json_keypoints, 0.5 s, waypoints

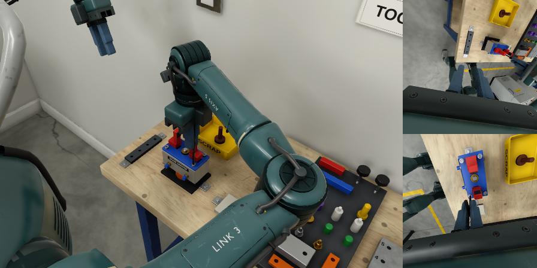R 464 -15 164, -1 -2 -100, 100 1 -1, 4. L 492 287 268, -9 -43 -90, 1 -90 43, 25. Base. Camera 57 -368 707, 56 45 -69, 64 -77 2
{"right": {"points": [465.3, -11.8, 284.2, 451.7, -14.8, 164.4, 476.0, -14.5, 164.1]}, "left": {"points": [502.6, 338.9, 375.8, 491.7, 267.0, 277.7, 491.4, 307.4, 258.4]}, "base": [0.0, 0.0, 0.000]}

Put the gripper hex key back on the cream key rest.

{"right": {"points": [465.4, -30.6, 305.8, 454.3, -32.1, 185.9, 471.6, -21.4, 185.9]}, "left": {"points": [502.4, 338.5, 376.1, 491.6, 266.9, 277.9, 491.3, 307.2, 258.6]}, "base": [-0.2, 0.0, 0.000]}
